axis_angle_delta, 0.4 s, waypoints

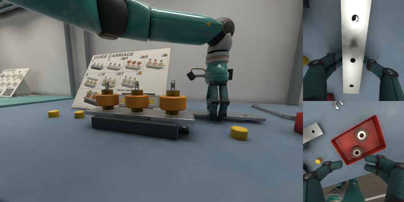R 425 -289 152, -1 -1 -100, -34 -94 1, 46, tips 0 -32 129, 12 31 131, -12 31 131. L 557 -69 17, 0 -1 -100, 100 1 0, 44, tips 0 29 145, 12 -31 146, -12 -31 146. Base. Camera 183 25 103, 95 27 -14, 27 -96 0

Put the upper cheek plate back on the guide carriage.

right position: 0.0 0.0 0.0; gripper: 4.7; thumb: 0.0 0.0 0.0; index: 0.0 0.0 0.0; middle: 0.0 0.1 0.0
left position: 0.0 0.0 1.3; rotation: -0.20 -0.97 -0.14 0.1; gripper: 2.9; thumb: 0.0 -2.6 -1.0; index: 0.0 2.2 -0.6; middle: 0.0 2.2 -0.6
